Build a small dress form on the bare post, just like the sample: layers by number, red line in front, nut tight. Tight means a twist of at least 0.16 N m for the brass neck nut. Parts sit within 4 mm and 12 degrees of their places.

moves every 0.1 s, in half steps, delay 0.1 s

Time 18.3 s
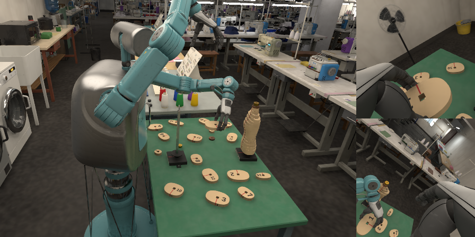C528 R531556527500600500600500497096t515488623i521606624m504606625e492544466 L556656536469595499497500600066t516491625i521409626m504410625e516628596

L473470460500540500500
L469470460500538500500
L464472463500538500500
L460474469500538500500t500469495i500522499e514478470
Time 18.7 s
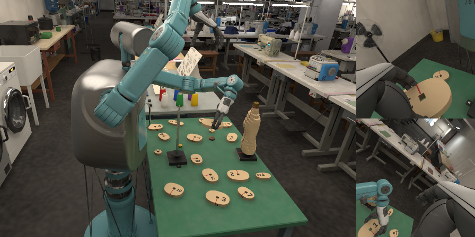C528 R531556527500600500600500497096t515488623i521606624m504606625e492544466 L550650528470595508525500597066t516491625i521409626m504410625e520624587

L455476472500540500500e512468481
L452476478500540502500e512462487
L452478482500538502500e509464491
L449478488500538500500e509462495
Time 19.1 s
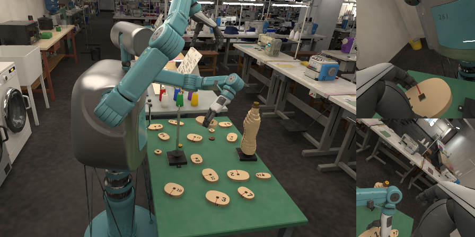C528 R531556527500600500600500497096t515488623i521606624m504606625e492544466 L541645523474595516552500585066t514491625i521410626m504410625e523617583

L447478491500540500500e506460497
L448476495500540502500e504458499
L448476497500538502500e504456497
L450474500500538502500e502462496
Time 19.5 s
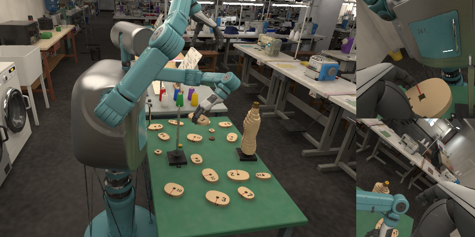C528 R531556527500600500600500497096t515488623i521606624m504606625e492544466 L530640522479595523574500567066t514491625i521410626m504410625e524608583

L452470500500538502500e503460490
L452468500500540500500t503469494e504464482
L456464498500540500500e503464478
L458462495500538500500e501456476
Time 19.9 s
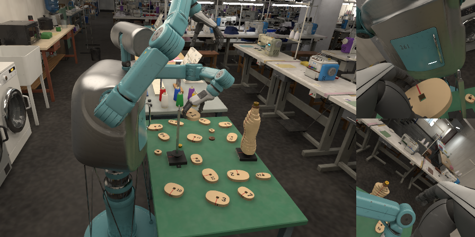C528 R531556527500600500600500497096t515488623i521606624m504606625e492544466 L520634522487595528590499544066t514491625i521410626m504410625e525600580

L467464492500534502500e499450474
L475470491500528502500e497454475
L487482494e498472484
L494492497500504500500
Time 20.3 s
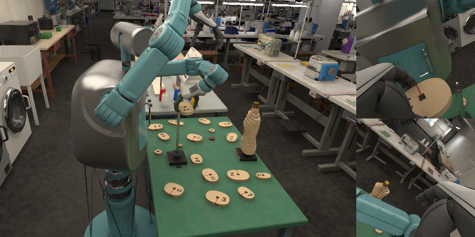C528 R531556527500600500600500497096t515488623i521606624m504606625e492544466 L514627521493595530598500522066t515491625i521410626m504410625e524592575

hold
hold
hold
L492500531
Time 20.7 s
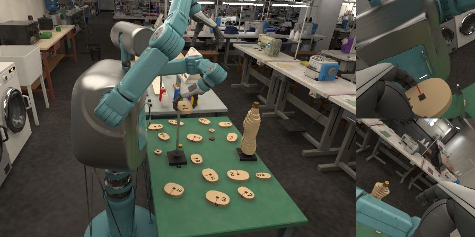C528 R531556527500600500600500497096t515488623i521606624m504606625e492544466 L514627520493595530598500522066t515491625i521410626m504410625e524591575

L486502563498502502500
L482502578496502501500
L483502574496502501500e484504577
L485504557
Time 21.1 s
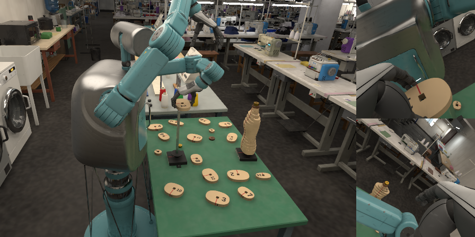C528 R531556527500600500600500497096t515488623i521606624m504606625e492544466 L511627533493596528598501521066t515491625i521410626m504410625e522593590

L489506539
L495510522
L498516512
L499524504
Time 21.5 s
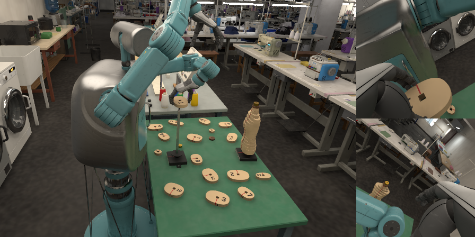C528 R531556527500600500600500497096t515488623i521606624m504606625e492544466 L509629540493596528598501520066t515491625i521410626m504410625e521595595

L500532500
L500538500
L500538500
L500538500e500516502
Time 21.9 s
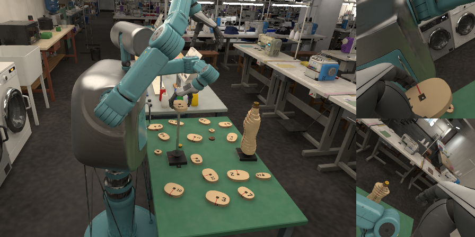C528 R531556527500600500600500497096t515488623i521606624m504606625e492544466 L509636540493596528598502520066t515491625i521410626m504410625e521599596

L500540500e500516502
L500552500t503469495m500511498e500524502
L502568500e500534502
L502586500e498544500
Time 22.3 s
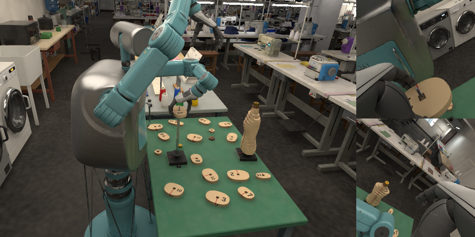C528 R531556527500600500600500497096t515488623i521606624m504606625e492544466 L509646540493596528598502520066t515490625i521409626m504409625e521604596

L502600500e496552498
L502608500e495556495
L502610500e495556493
L502610500e493554491
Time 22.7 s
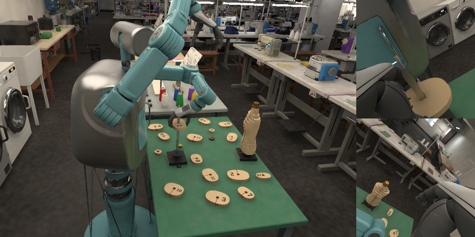C528 R531556527500600500600500497096t515488623i521606624m504606625e492544466 L509667540492596528598502520066t516490625i521409626m504409625e520616595

L502610500e491554489
L500610500e490552485
L500606500e490550483
L502586500
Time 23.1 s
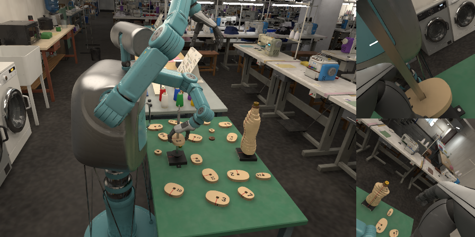C528 R531556527500600500600500497096t515488623i521606624m504606625e492544466 L509690540492596528598502520066t516491625i521409626m504410625e518627592

L500562500
L500540500
L502526500
L502518500
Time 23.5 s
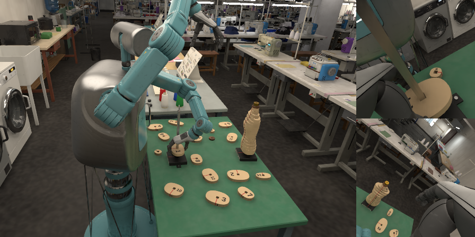C528 R531556527500600500600500497096t515488623i521606624m504606625e492544466 L509702540492596528598502520066t516491625i521409626m504410625e517632590

L502512500
L500506500
hold
hold
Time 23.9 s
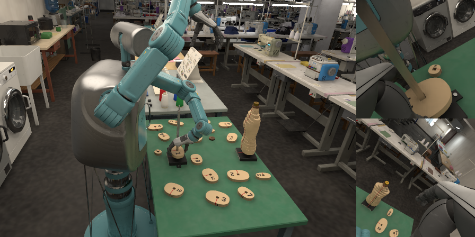C528 R531556527500600500600500497096t515488623i521606624m504606625e492544466 L509704540493596528598502520066t516490625i521409626m504409625e516633590

hold
R505520489502508500500t500502501i500498501m500498500e504498480 L502500500t501477497i499517499m500508499
R511540475502516500500t500504501i500497501e507496461 Lt500492500i500506500m500503500
R517560462504522501500t500502501i500498501e507494446 Lt500501500i500499500m500499500
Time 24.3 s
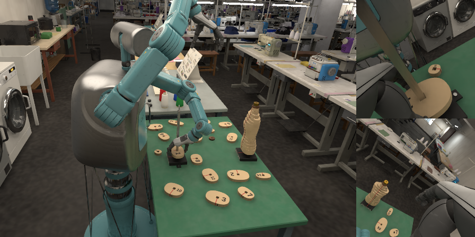C528 R532560525501600501600500491096t515490624i521604625m504605625e493544462 L509704540493596528598502520067t516491625i521409626m504409624e516633589

R520572454504528499500m500499500e511502441 Lt500501500m500499500
R523584446504532499500t500499500e519512442 Lt500502500i500499501m500498500
R525588443506534499500 Lt500502500i500499501m500498500
R524590440506534499500 Lt500507499i500495500m500495500
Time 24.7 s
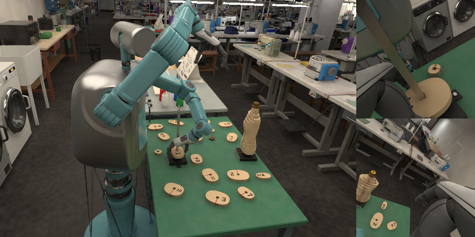C528 R537577514502600504595499470096t515490624i521602625m504604625e496546450 L509704540493596528598501520072t516493625i521406626m504406625e516633589

R524590440504536499500 L500496498t500514499i500489498m500490500
R524590440504536499500 L502482488t500512500m500492501
R526590441504536499500 L505466472m500497500
R526590439504534499500 L510454451500494500500i500499500m500502500
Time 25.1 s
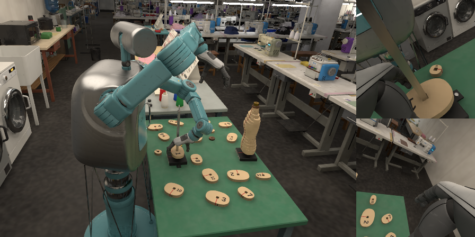C528 R542596502505600507585499447096t515490624i521602625m504604625e501552441 L509701538493596528598501520095t515507624i521395625m504398625e517631588

R524590439504534499500 L518444438500486500500i500502501m500503500
R524588439504536497500e516530472 L525428447500474500500t500499500i500504501e517466478
R524588440504536497500e515530476 L532414468502466500500i500505501e516456504
R524588440502534496500 L536406501500462500500e508452535
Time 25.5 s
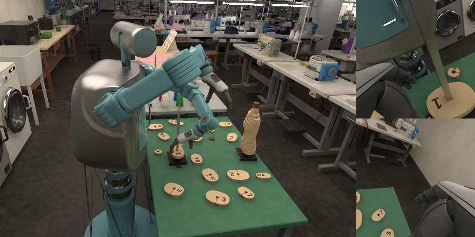C528 R547615489509599509568500427096t515490624i521602625m504604625e505558434 L514686527489596527593501536091t516506625i521399626m504400625e521625584

R526590441502534496500 L537406529500462502500e498452560
R526588441503536494500 L536408549500462500500
R524590440503536494500 L533414561502462500500
R524588440503536494500 L530418566502462502500
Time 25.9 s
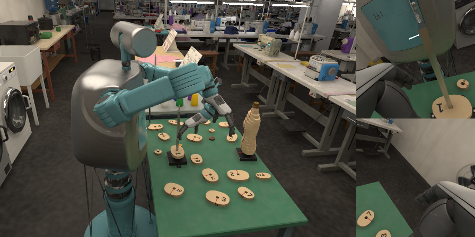C528 R553634477515599508548500412096t515490624i521602625m504604625e509567430 L521667536482596523580501560090t516506625i521401626m504400625e519615598

R524590440501534494500 L529420570502460502500
R523590442501534494500 L529422572502460500500
R523590442501536494500 L527422576502462500500e461458570
R523590442501536494500 L527424576500462502500e458458563
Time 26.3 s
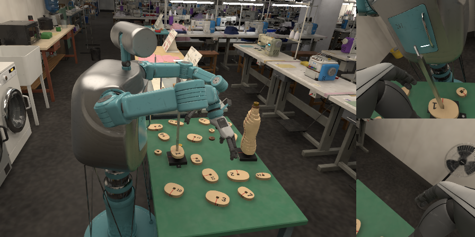C528 R558653464520598505524500403096t515490624i521602625m504604625e513579427 L527650551476596517559500581090t516506625i521401626m504401625e511607614

R523592442501534494500e515568490 L527424576500462502500
R523590444501534494500e515568496 L525424576502462500500
R523592446501536494500 L525424576502462500500
R523592448499536494500 L525422574502464500500
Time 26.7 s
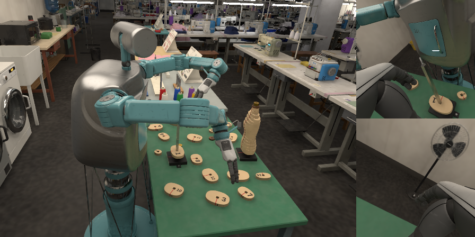C528 R563672452524597500498500400096t515490624i521602625m504604625e516592426 L532634566472595510535501594090t516506625i521401626m504401625e502600625

R520596450499534494500 L523424569502464502500
R520596454499534494500 L519430561502468502500
R517594458499532494500 L516438550502472500500
R514586468499530494500 L513450538500478500500
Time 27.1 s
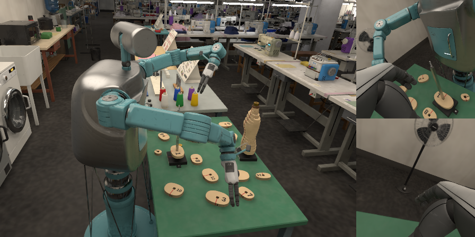C528 R567692442527596492474500404096t515490624i521602625m504604625e518607429 L536619579469595503512500599090t516506625i521401626m504401625e497595630

R509576475499526494500 L508462529500482500500
R506562487499520496500 L504480517
R503546494498514498500
R502526498500508498500 L500500498
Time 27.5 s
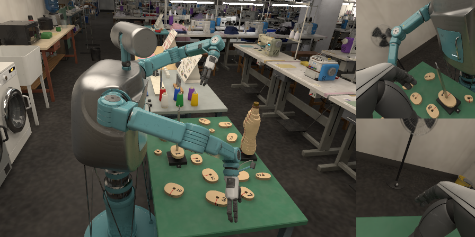C528 R569705438528595487459500409096t515490624i521602625m504604625e518619436 L537614583469595501503500600090t516506625i521401626m504401625e495594631

L500500498
hold
hold
B500500504
B500500514
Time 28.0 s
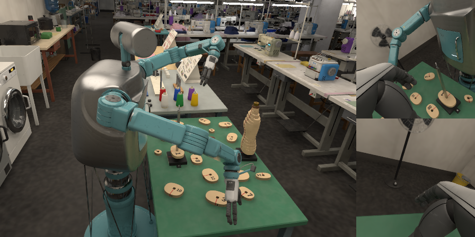C528 R569706438528595487458500409096t515490624i521602625m504604625e518620436 L537614583469595501504500600090t516506625i521401626m504400625e495594631

B500500529
B500500544
B500500556
B500500564
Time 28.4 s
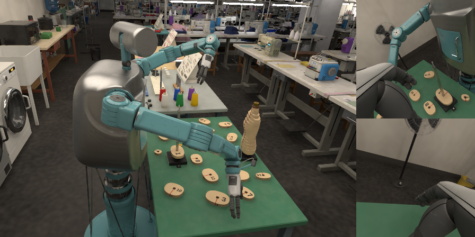C528 R576706453529595490467500406096t515490624i521602625m504604625e526620448 L530614593469595498493500600090t516506625i521401626m504401625e480594638

B500500569
B500500571
B500500569
B500500562
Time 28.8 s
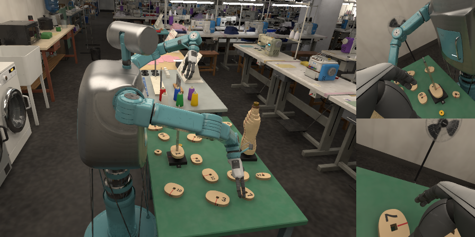C528 R585706485531595496488500401096t515490624i521602625m504604625e538620469 L510614612471595491473500596090t516506625i521401626m504401625e452594645

B500500553
B500500541
B500500527
B500500512
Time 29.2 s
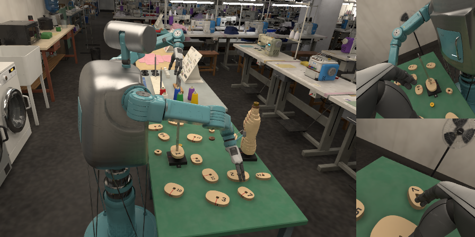C528 R587706508531595501502500400096t515490624i521602625m504604625e542620484 L494614623472595487459500591090t516506625i521401626m504401625e434594647

hold
hold
R500500500
hold
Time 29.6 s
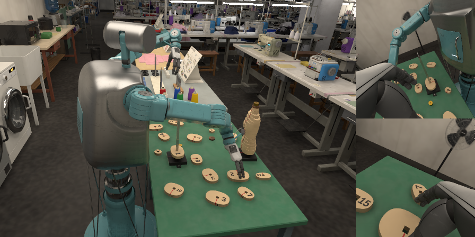C528 R587706509531595501504500400096t515490624i521602625m504604625e542620484 L493614623472595487458500591090t516506625i521401626m504401625e434594647

hold
hold
R494516497
R488532497
R490538499
